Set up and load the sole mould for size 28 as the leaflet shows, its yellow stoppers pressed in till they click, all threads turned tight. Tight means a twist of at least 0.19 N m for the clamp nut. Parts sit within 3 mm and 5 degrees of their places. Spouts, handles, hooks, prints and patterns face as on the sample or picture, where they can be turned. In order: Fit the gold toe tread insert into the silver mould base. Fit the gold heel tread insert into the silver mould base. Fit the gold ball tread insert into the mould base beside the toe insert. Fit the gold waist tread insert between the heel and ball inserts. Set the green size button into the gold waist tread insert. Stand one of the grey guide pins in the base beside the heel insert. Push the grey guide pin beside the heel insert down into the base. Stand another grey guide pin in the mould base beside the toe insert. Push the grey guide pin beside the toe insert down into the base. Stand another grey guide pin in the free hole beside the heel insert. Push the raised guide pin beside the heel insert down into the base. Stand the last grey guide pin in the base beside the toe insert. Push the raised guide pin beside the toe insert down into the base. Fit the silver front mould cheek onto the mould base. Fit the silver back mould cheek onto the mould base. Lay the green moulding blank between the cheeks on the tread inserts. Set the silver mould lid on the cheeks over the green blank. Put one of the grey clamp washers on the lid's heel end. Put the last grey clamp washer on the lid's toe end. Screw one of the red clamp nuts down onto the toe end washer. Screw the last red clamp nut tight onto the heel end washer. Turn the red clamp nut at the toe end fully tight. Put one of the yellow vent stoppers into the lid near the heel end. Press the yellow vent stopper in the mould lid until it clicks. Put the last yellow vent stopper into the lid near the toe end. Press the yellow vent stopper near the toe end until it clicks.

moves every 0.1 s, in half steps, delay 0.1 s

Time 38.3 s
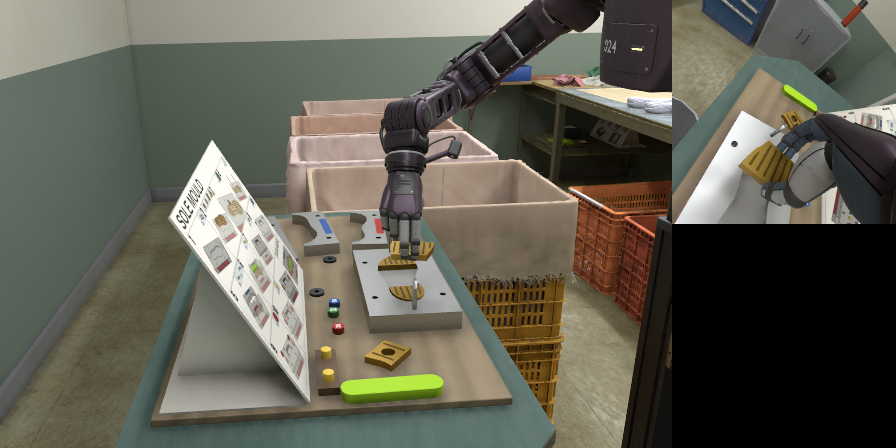C520 R528592480502599515489515402036t513514605i520563605m505563605r491536547l482535543e565534549

R486548573506468500500
R492546550504476500500
R498538526504486500500
R499524508t501527492
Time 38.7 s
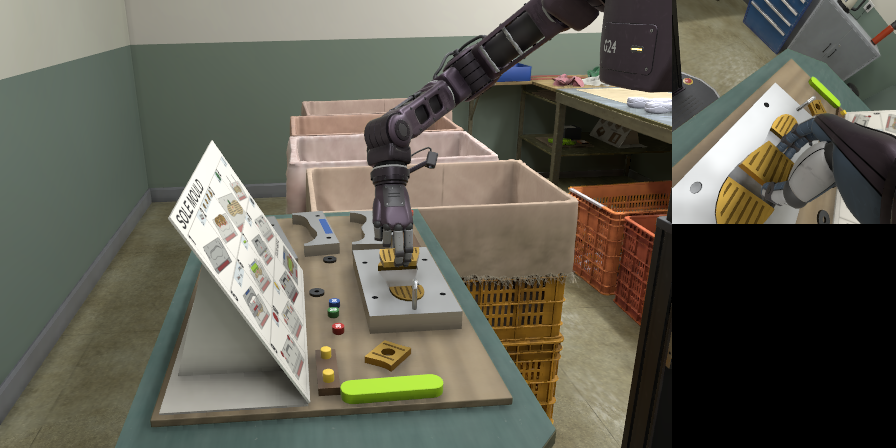C520 R525601491499598517506517402036t513514605i520563605m505563605r491536547l482535543e565532550

hold
R500502498
hold
hold
R502500498498500502500
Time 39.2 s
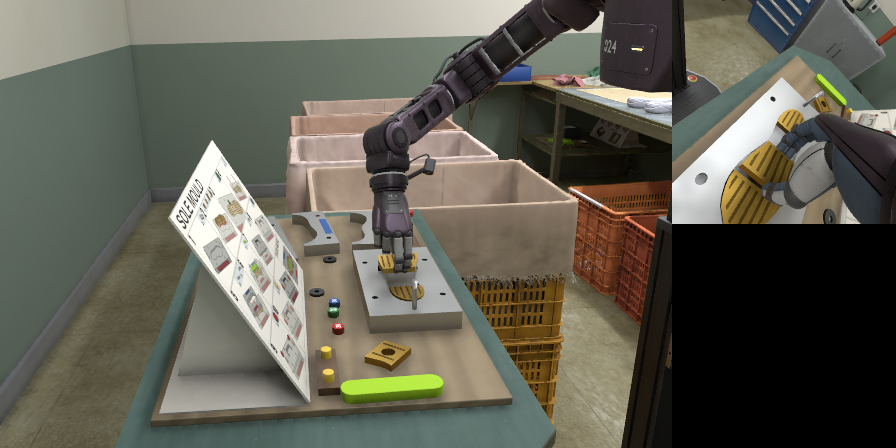C520 R525603491499598518506518402036t513514604i520563605m505563605r491536547l482535543e565533550

R502502496498498504500
R502502498498498504500
hold
hold
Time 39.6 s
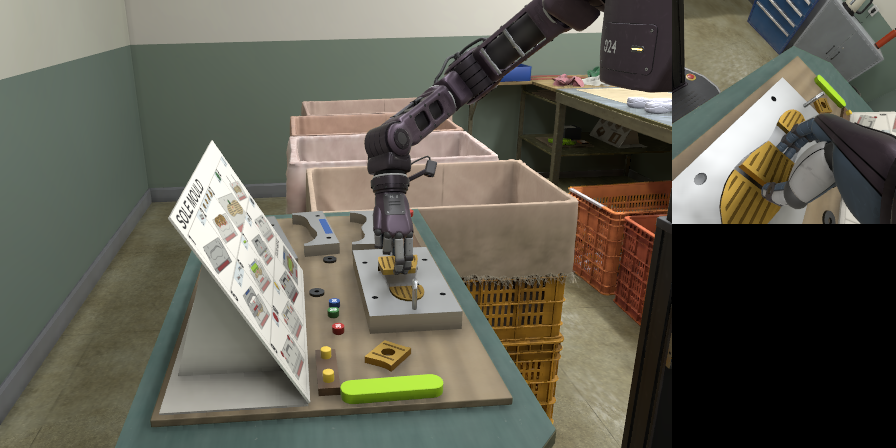C520 R525603491497599517507517402036t512514604i520563605m505563605r491536547l482535543e566533550

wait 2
R502500498
R502502496
R500506496
R500508498
R500510498
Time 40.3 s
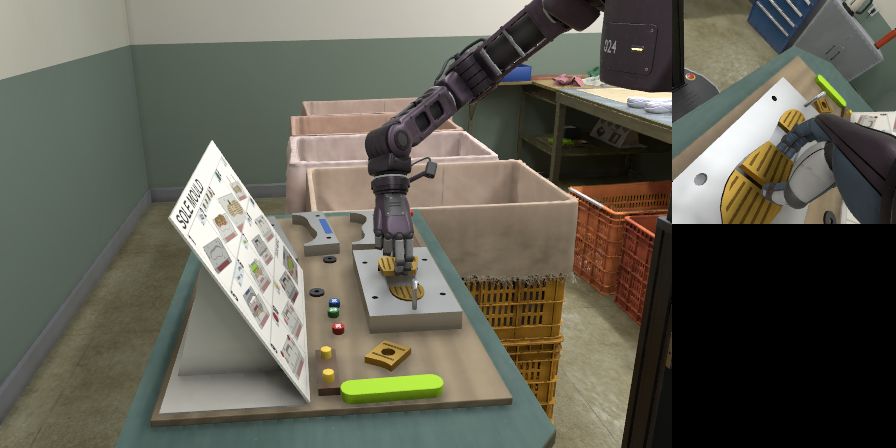C520 R525604491497599517507517402036t512514604i520563605m505563605r491536547l482535543e566534550

R502510498
R502510498
R502508498
hold
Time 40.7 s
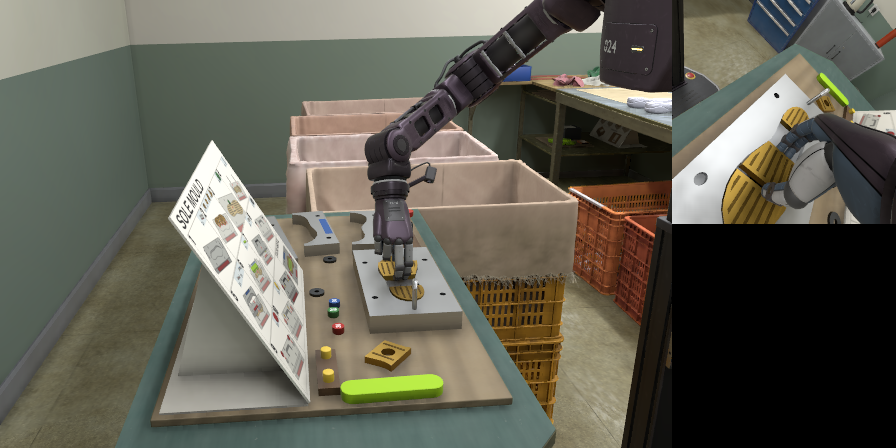C520 R525606491497599516507517402036t512514604i520563605m505563605r491536547l482535543e566535549

R502498498
hold
hold
hold
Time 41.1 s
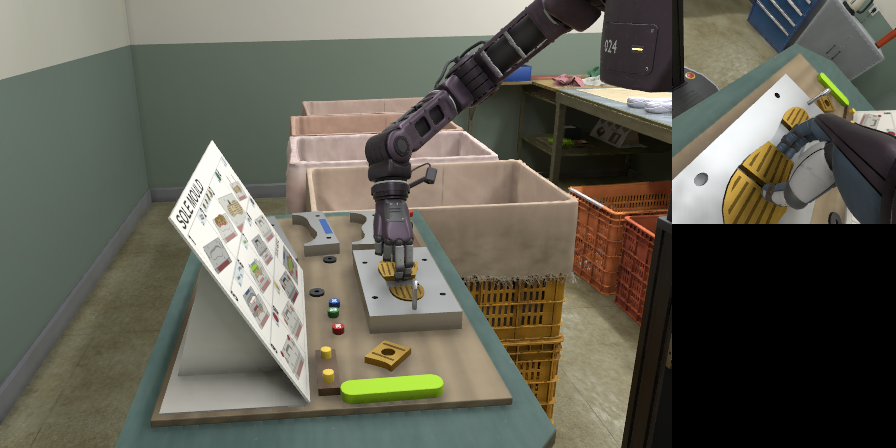C520 R525606491497599516507517402036t512514604i520563605m505563605r491536547l482535543e566535549

hold
hold
R500498500
R500498502
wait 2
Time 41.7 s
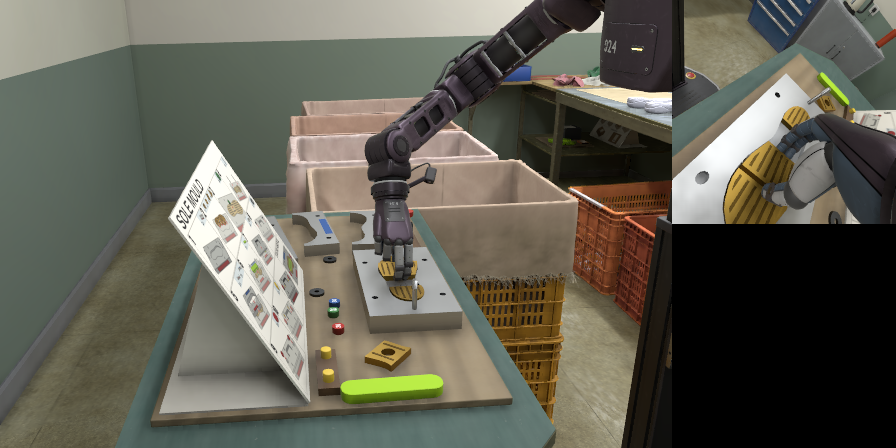C520 R525606492497599517507517402036t512514604i520563605m505563605r491536547l482535543e566534549

hold
Rt501515498i500493499m500493498
Rt501500500i500499500m500499500
Rt500498500i500502500m500502500
Rt500496500i500504500m500504500
Rt500493500i500508500m500508500r500500501l500500501
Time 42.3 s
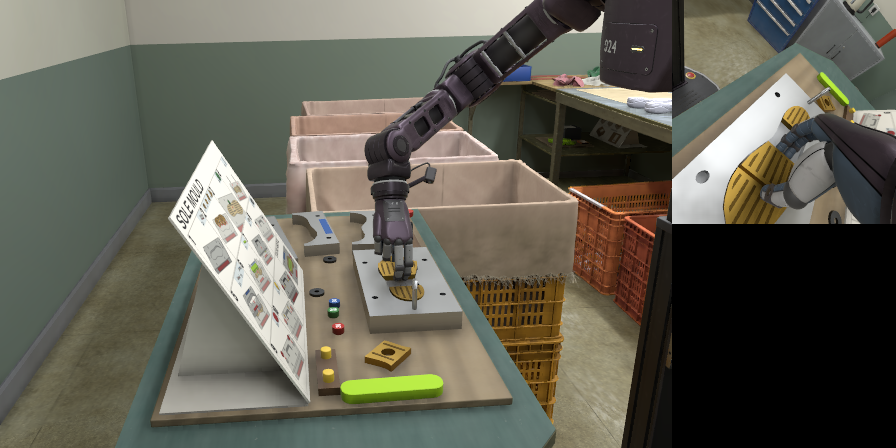C520 R525606492497599517507517402040t513512605i520564605m506564605r491536547l482535543e566534549

Rt500495500i500506500r500499505l501497503
Rm500504500r500499504l500499503
Rl501498505
Rt500501500r500498503
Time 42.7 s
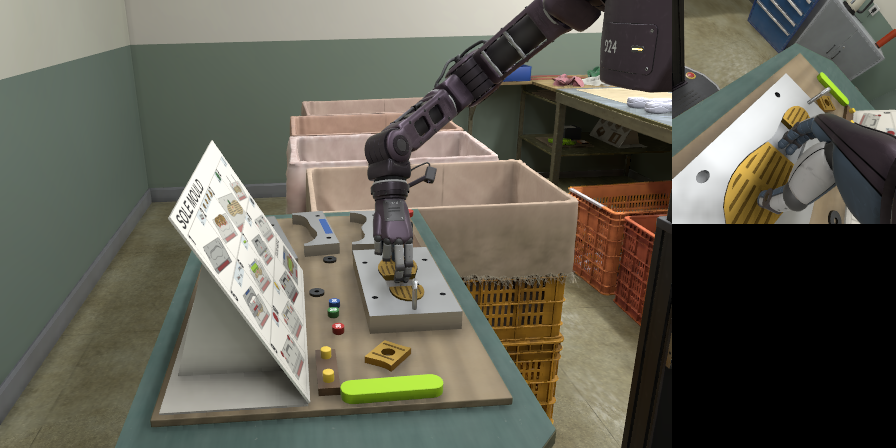C520 R525606492497599517507517402052t513507605i520571605m506571605r491535551l482534545e566534549

Rr500498503
hold
Rr500500502l500500501
Rl500500501
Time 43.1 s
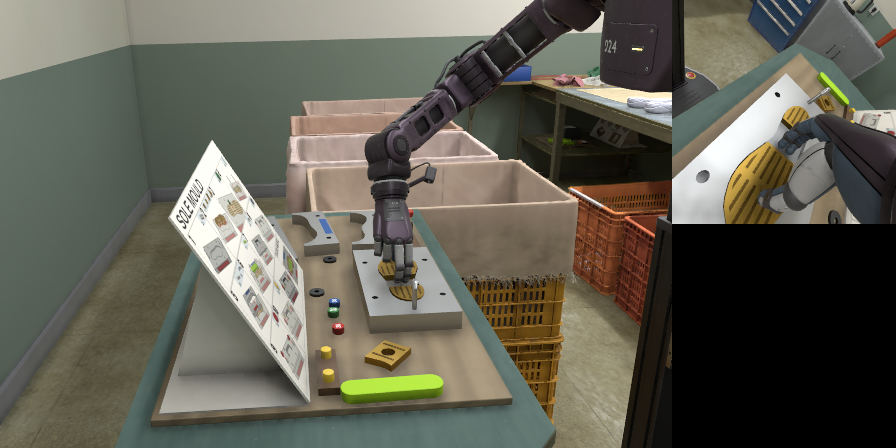C520 R525606492497599517507517402051t513507605i520571605m506571605r492533554l482533549e566534549

R500498498t500494500i500506500m500506500l500500501
R500484496t500493500i500507500r500501501l500500501
R499466490500504500500
R493460463496514500500
R483466432494524500500
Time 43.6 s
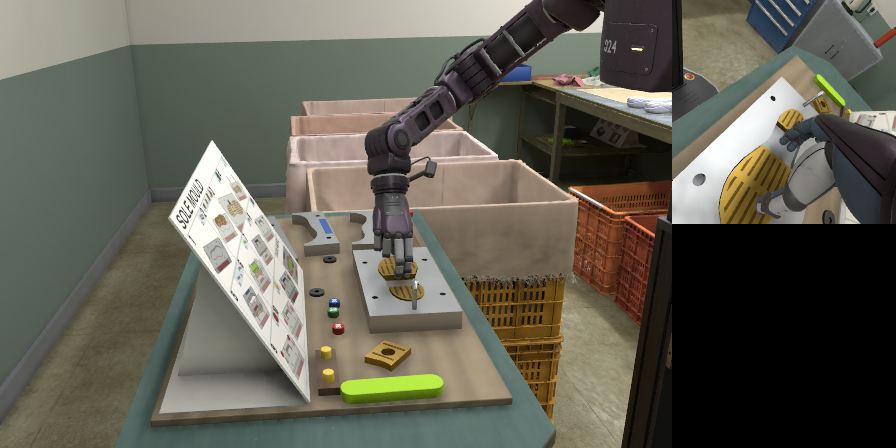C520 R525601489498599516504516401064t512501605i520578605m506577605r492534555l482533550e566533550

R476476406492532499500
R473482393492538499500
R471486387490540501500
R469488387490540501500m500501500
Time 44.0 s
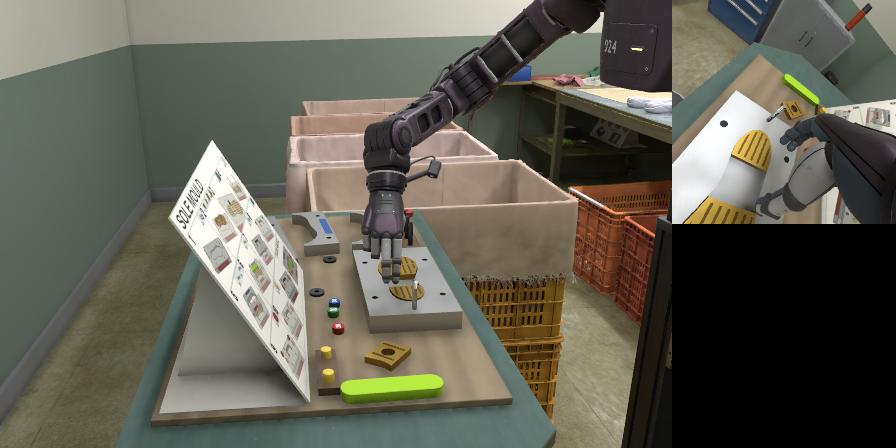C520 R520598470501599511481511402064t513501605i520578605m506577605r492534555l482533550e561540540

R473496389492540503500
R479506390492540503500
R491518391492540503500
R501530396492540503500
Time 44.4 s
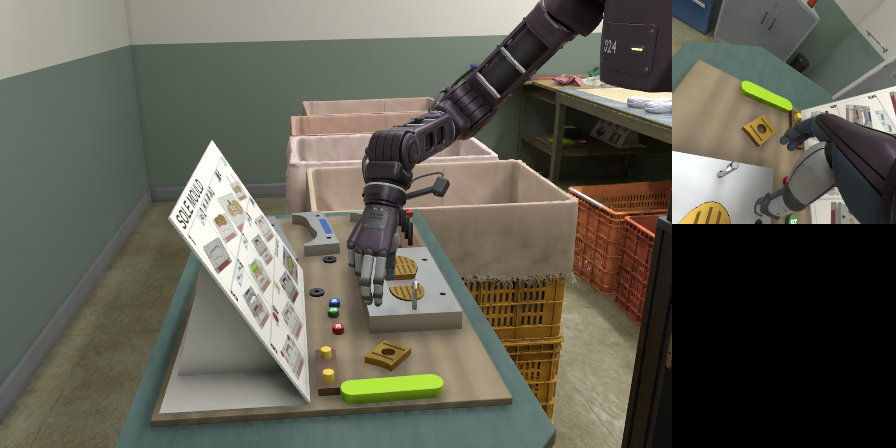C520 R515598449502600505456505410065t513500605i520578605m506578605r492534555l482533550e559548524

R509542412492536503500
R512548433494528505500
R509544459496516504500
R506534478498508502500
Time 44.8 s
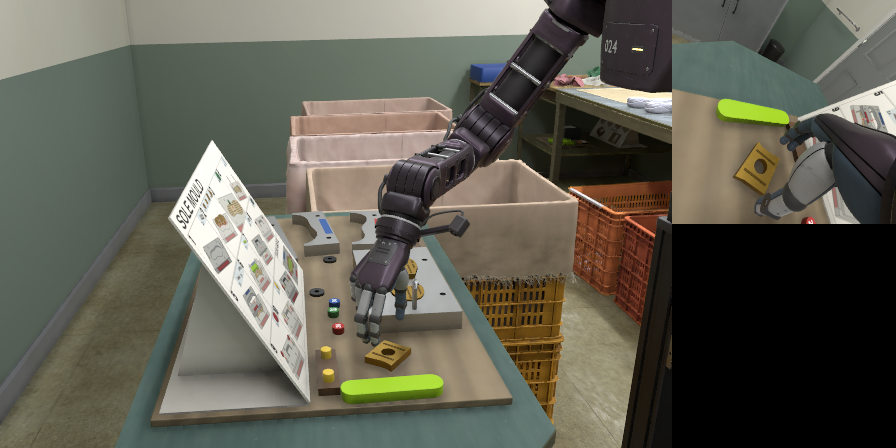C520 R516607435500600500439500420065t513500605i520578605m506578605r492534555l482533550e564556511

R502520494
hold
hold
hold
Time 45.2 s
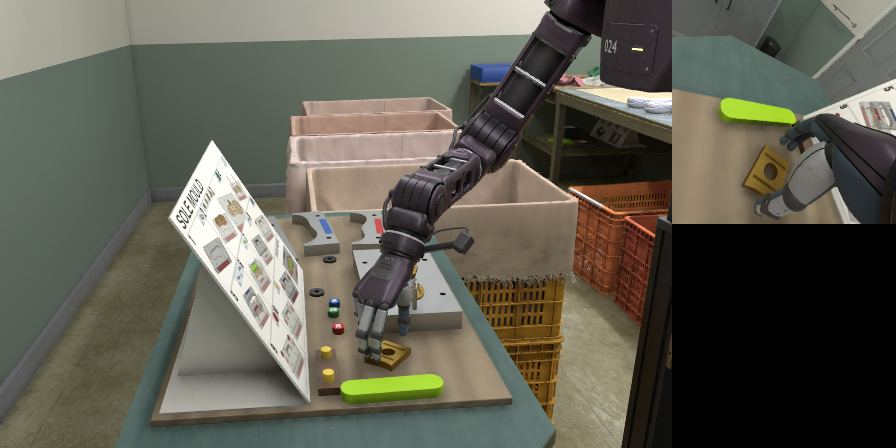C520 R516609435500600500438500421065t513500605i520578605m506578605r492534555l482533550e565557509

R500508498
R500518498
R500520498
R502516498
R502508498
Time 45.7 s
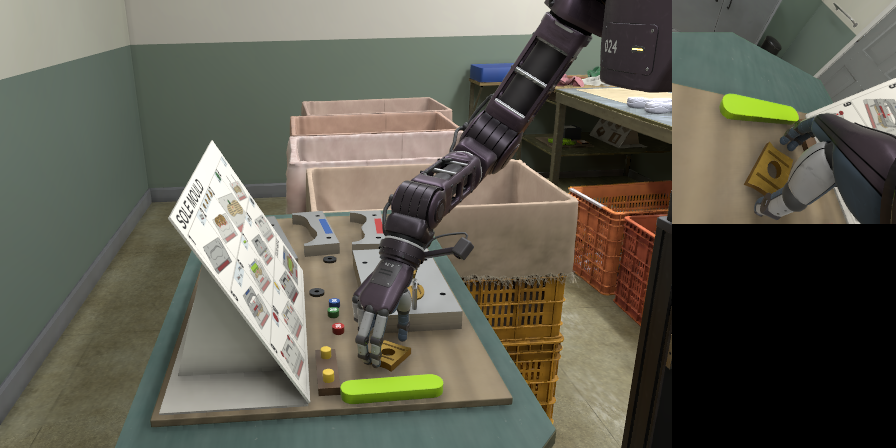C520 R516612435500600500438500421065t513500605i520578605m506578605r492534555l482533550e566557508

hold
hold
Rt500505500i500495500m500495500
hold
Ri500495500m500495500
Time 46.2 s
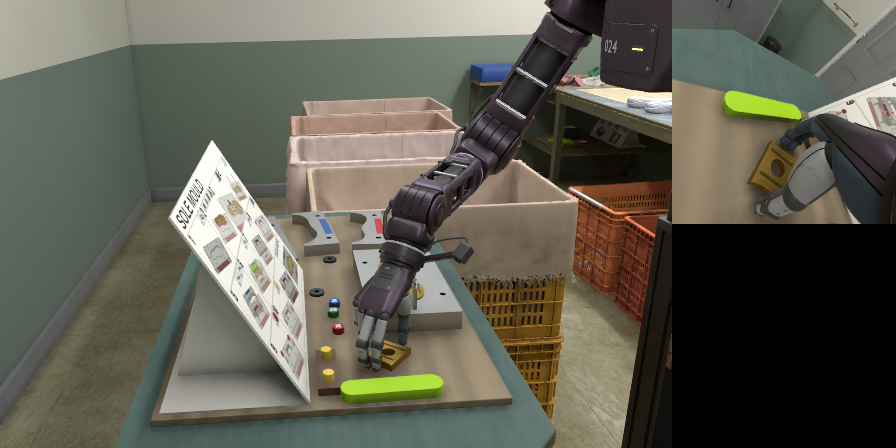C520 R516613435500600500439500421061t513502605i520575605m506576605r492534555l482533550e566557508

Rt500504500i500495500m500495500
Rt500504500i500495500m500495500
Rt500504500i500495500m500495500
Rt500504500i500495500m500499500
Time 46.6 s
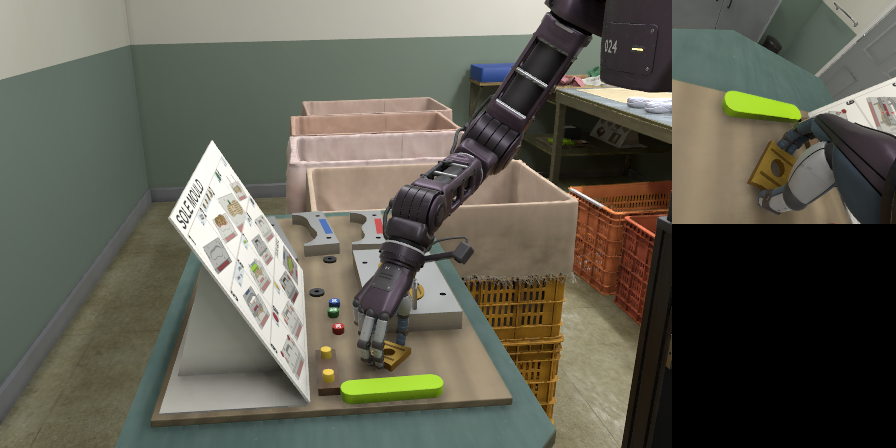C520 R516613435500600500439500421049t513507605i520569605m506570606r492534555l482533550e566557508

Rt500499500i500495500
Rt500501500i500499500m500499500
Rt501511500i500496500m500494499r500500499l501500499
Rt501523497i499491499m499489498r500500497l501500498
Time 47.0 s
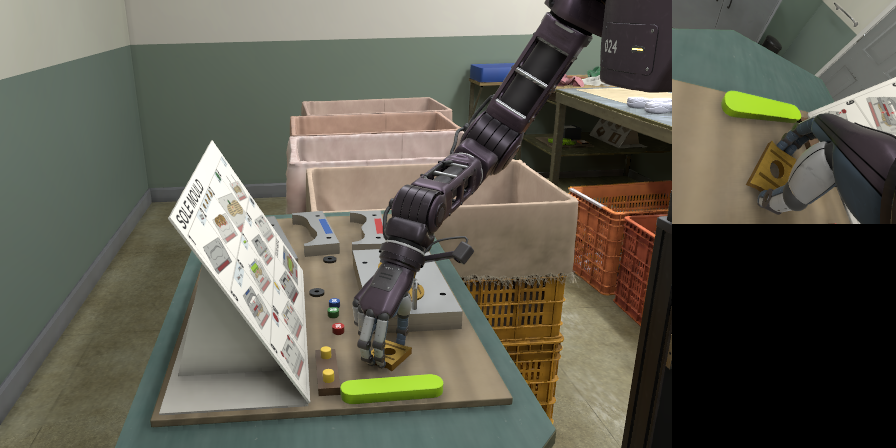C520 R516613435500600500439500421048t513507605i520567605m506569606r492534555l482533550e566557508

Rt502529494i499487498m499486496
Rl501500498
R500500498t502528494i499485497m500485496r500500498l501500498
Rr500500498
